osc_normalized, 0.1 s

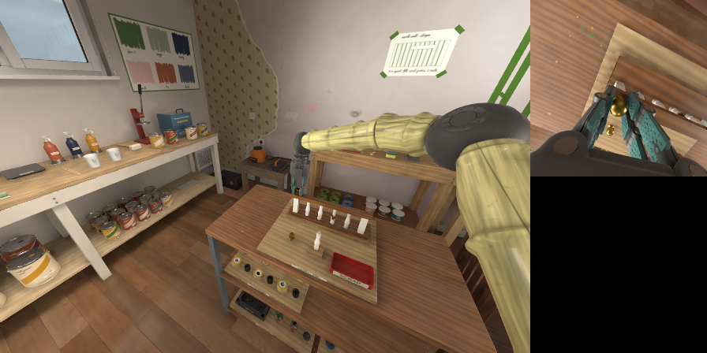R 865 109 953, -1 0 -100, -4 -100 0, 23. Camera 137 29 1407, 83 28 -47, 32 -95 0

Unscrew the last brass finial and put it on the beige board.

[0.000, -0.001, 0.000, 0.006, -0.008, 0.320, 0.69]
